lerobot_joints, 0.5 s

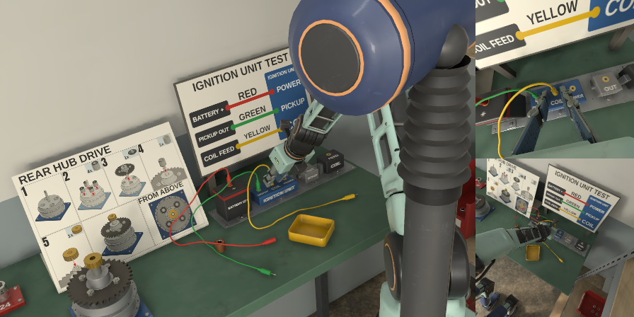R joints 34 45 20 97 17 3 -40, 700 -172 63, 63 0 -77, 0 -100 0, 27. Torso joints 334. Base. Camera -386 524 861, 77 -41 -49, -53 -84 -12
{"j1.pos": 33.7, "j2.pos": 45.1, "j3.pos": 19.9, "j4.pos": 97.0, "j5.pos": 16.8, "j6.pos": 2.9, "j7.pos": -40.3, "grip.pos": 19, "t1.pos": 334.3, "forward.pos": 0.0, "left.pos": 0.0, "turn_left.pos": 0.0}

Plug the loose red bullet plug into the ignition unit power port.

{"j1.pos": 20.4, "j2.pos": 32.9, "j3.pos": 4.4, "j4.pos": 100.9, "j5.pos": 9.0, "j6.pos": 19.3, "j7.pos": -38.0, "grip.pos": 19, "t1.pos": 334.2, "forward.pos": 0.0, "left.pos": -0.1, "turn_left.pos": 0.0}
